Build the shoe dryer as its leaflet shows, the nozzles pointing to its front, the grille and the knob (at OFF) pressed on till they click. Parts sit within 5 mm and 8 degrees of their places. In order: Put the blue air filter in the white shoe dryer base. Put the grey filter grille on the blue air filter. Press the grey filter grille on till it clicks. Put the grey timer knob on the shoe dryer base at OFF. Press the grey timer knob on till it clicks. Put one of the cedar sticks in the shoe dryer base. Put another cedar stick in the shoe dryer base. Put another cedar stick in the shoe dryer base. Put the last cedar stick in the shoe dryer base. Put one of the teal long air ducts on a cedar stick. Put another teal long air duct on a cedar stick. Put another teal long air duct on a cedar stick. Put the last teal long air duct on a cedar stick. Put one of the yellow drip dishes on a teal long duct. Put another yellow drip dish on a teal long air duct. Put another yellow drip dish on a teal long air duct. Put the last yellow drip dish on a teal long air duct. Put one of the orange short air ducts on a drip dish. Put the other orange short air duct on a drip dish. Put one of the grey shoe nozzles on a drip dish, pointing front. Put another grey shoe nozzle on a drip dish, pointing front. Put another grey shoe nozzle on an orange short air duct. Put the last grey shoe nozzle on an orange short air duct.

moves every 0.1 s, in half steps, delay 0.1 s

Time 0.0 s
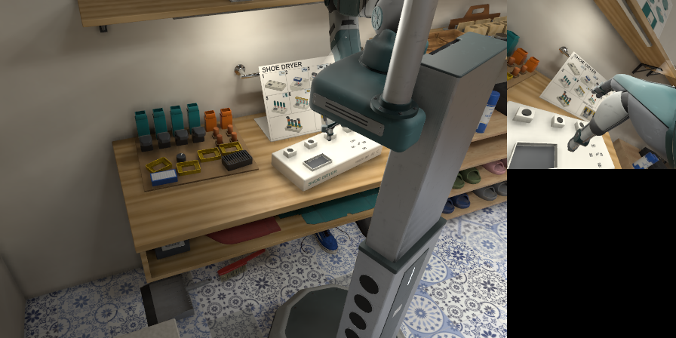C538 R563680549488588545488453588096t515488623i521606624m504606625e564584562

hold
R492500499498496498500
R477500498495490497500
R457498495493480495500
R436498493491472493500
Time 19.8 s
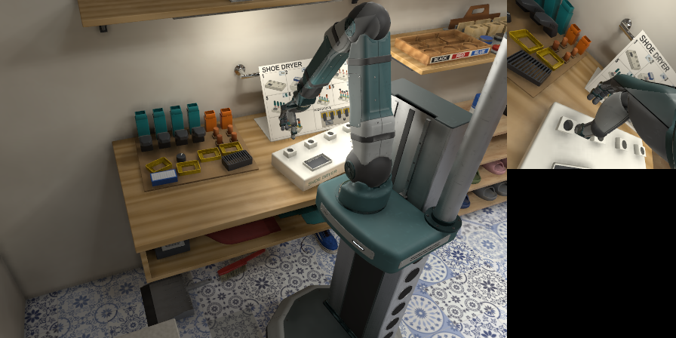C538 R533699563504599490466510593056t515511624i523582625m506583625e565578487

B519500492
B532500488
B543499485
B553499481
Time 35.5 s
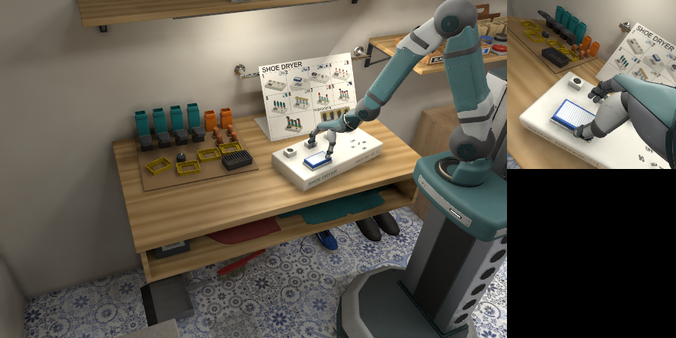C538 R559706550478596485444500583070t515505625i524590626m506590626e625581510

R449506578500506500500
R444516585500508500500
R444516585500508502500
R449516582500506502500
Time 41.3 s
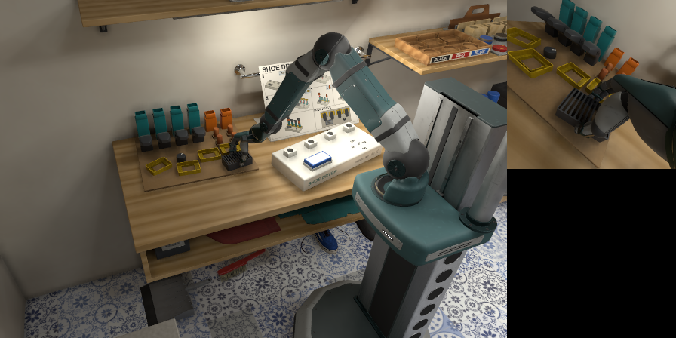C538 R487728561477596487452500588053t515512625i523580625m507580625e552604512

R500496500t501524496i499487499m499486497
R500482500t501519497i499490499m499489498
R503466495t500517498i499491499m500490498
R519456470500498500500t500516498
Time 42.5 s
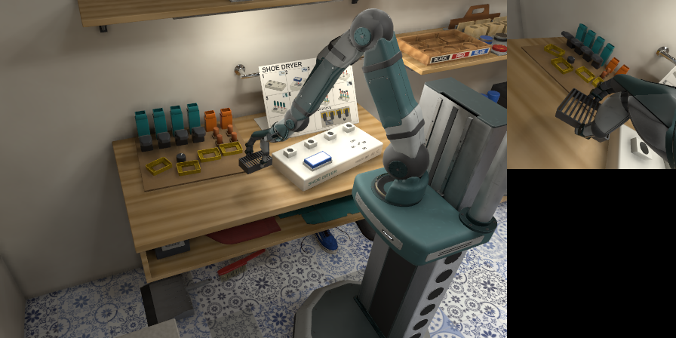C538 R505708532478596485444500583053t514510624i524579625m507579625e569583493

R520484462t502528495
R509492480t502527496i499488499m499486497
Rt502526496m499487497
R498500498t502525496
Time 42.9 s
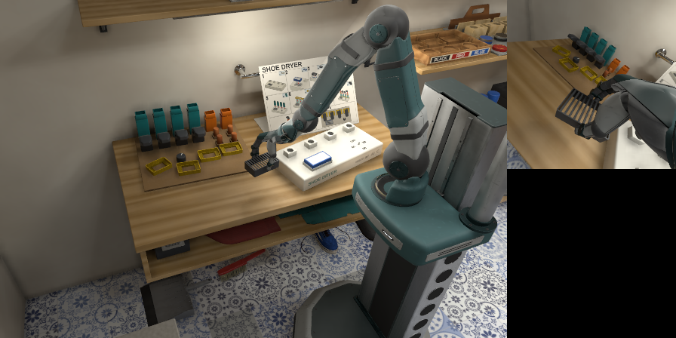C538 R509705525478596484443501582054t515510624i524579625m507579625e576579486

Ri499488498
hold
hold
B497500500
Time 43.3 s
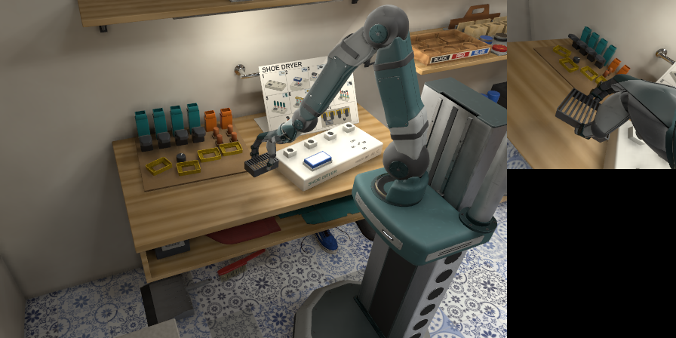C538 R509705525478596484443501582054t515510624i524579625m506579625e576579486

Rt502526496 B487500500
B473500500
B460500500
B450500500
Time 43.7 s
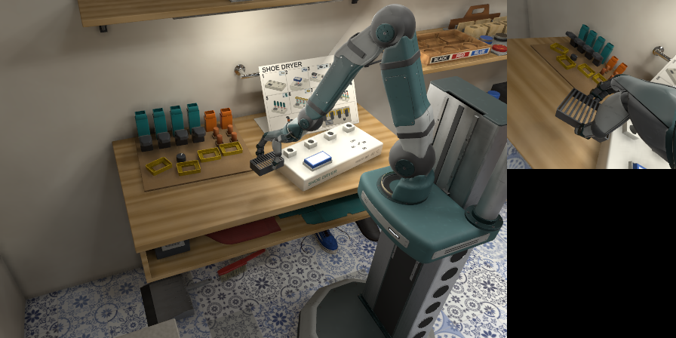C538 R518705529479596484443501582054t515511624i524579625m506579625e585579490

B442500500
B439500500
B439500500
B442500500
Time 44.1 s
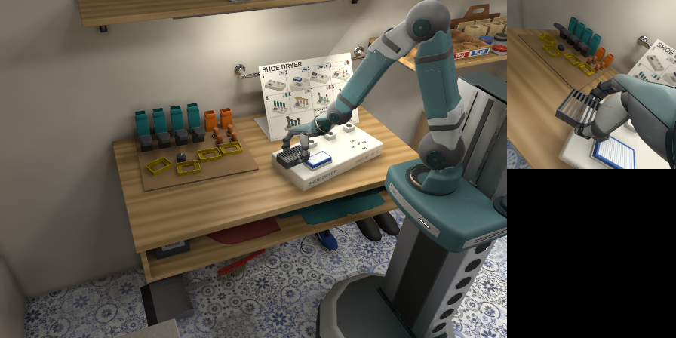C538 R539705537478596484443501582054t515511624i524579625m506579625e603579497

B449500500
B459500500
B471500500
B485500500
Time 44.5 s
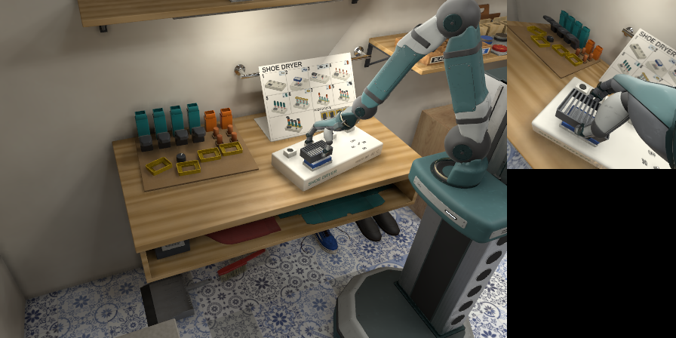C538 R559705545478596484443501582054t515511624i524579625m506579625e626579506

hold
hold
hold
hold
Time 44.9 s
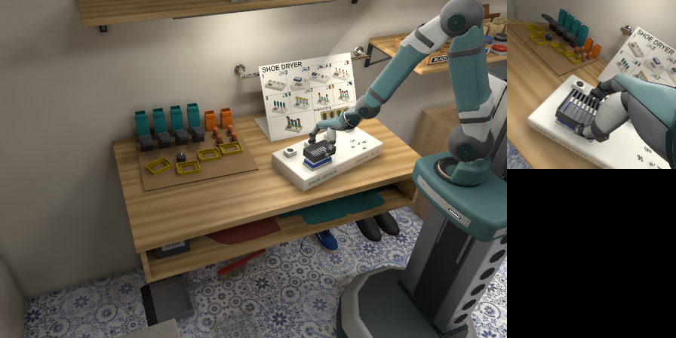C538 R560705545479596484443501582054t515511624i524579625m506579625e627579507

hold
Rt503527496i498487498m500486497
hold
hold
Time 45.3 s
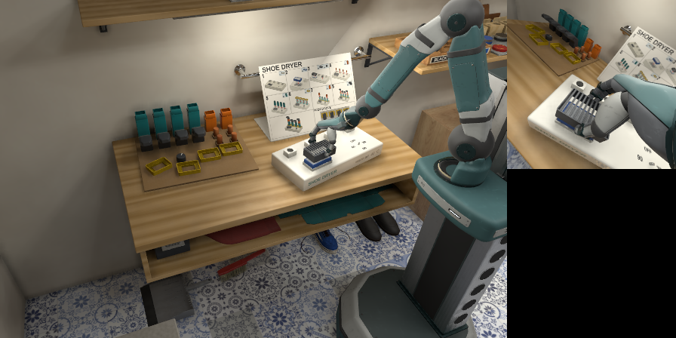C538 R560705546479596484443501582054t516510624i523579625m507579625e627579507

R498512500
R496526499502498500500
R496530499
R500526500t502529495
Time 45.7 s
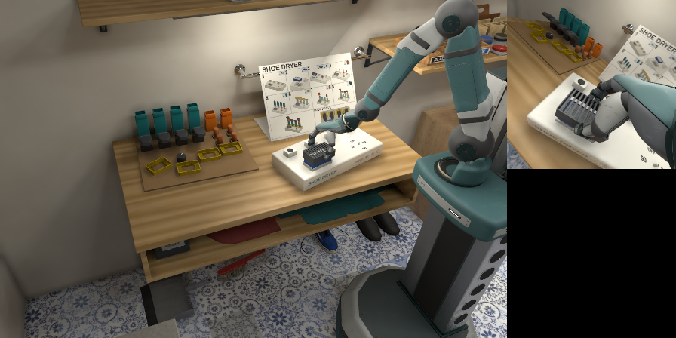C538 R559709545479596484442501581054t516510624i523579625m507579625e624580508

R502514500
R500504500
Rt501529495
Rt501528495
R500500500
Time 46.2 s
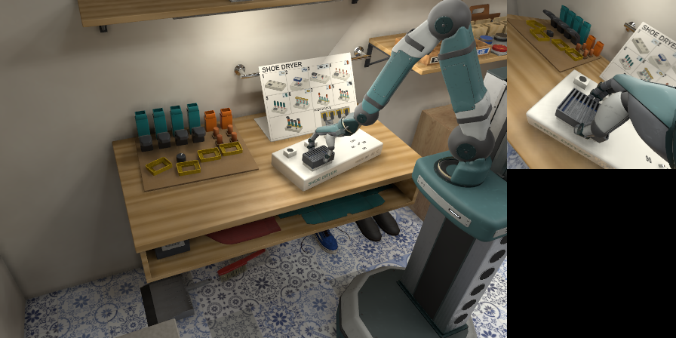C538 R559711545479596484442500581054t516510624i523579625m507579626e621582510

R500502500
R500506500502498500500
R500506500
R500506500
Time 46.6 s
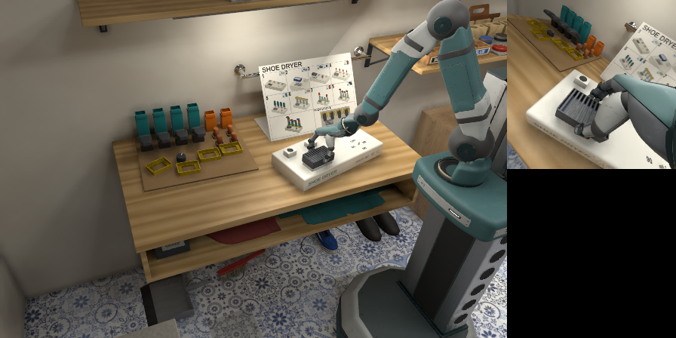C538 R559712546479597485441500581054t515510624i523579625m507579626e621582511

R500508500
R500508500
Rt501527495
hold
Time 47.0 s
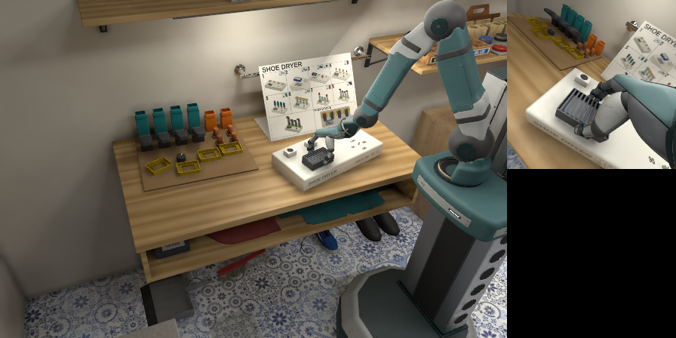C538 R559713546479597485441500581054t515510624i523579625m507579626e619583512

R500500500
hold
R500502500t501526496i499488498
R500506500
R500510500
R500508500
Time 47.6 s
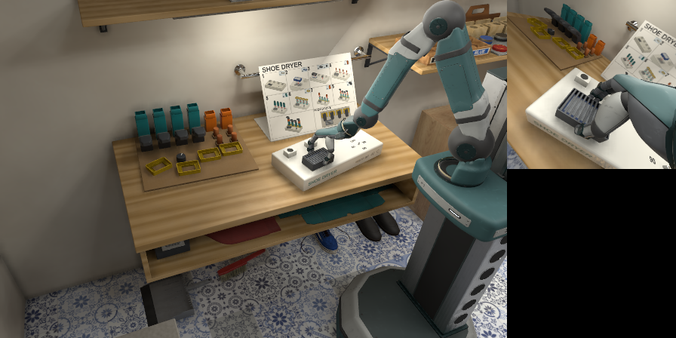C538 R559714546479597485441500581054t515510624i523579625m507579626e618584513

R500504500
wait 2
Rt500514499i500494500m500493499
Rt500501500i500500501m500499500
Rt500498500i500502500m500502500
Rt500496500i500504500m500504500
Rt500493500i500508500m500509500
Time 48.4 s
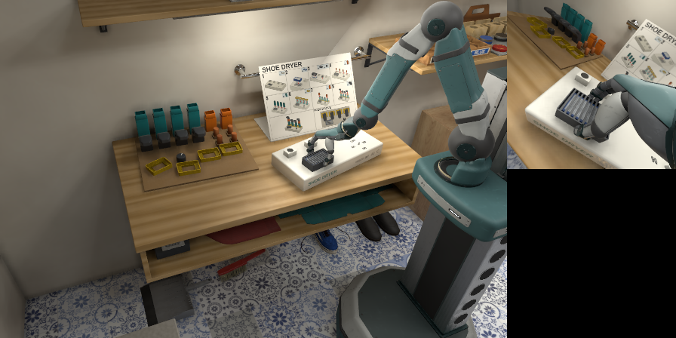C538 R559715546479597485441500581058t515508624i524581626m507581626e618584513

Rt500495500i500507500
Rt500499500
Rm500501500
Rt500502500
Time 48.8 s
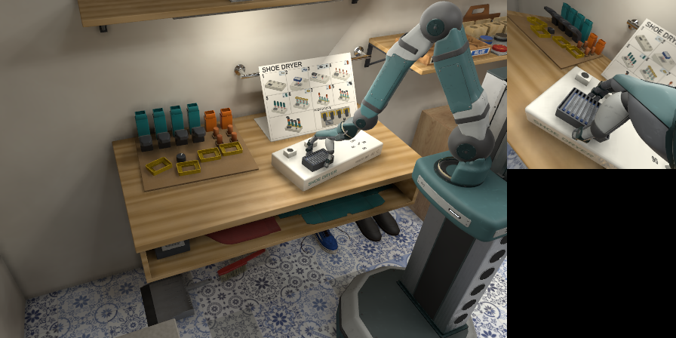C538 R559715546479597485441500581069t515504624i524589626m507589626e618584513

hold
R500490500
R500474500
R496466501502496500500
R492470503505490495500
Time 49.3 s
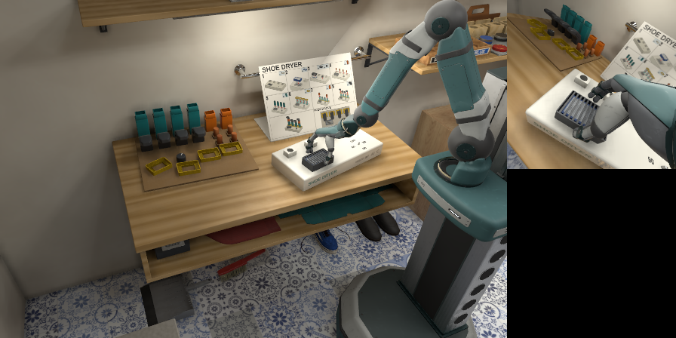C538 R559711546479597486440499580069t515505624i524589626m507589626e621582510

R487482506507486493500
R483492507508484490500
R481500507510482490500
R481502509510480490500
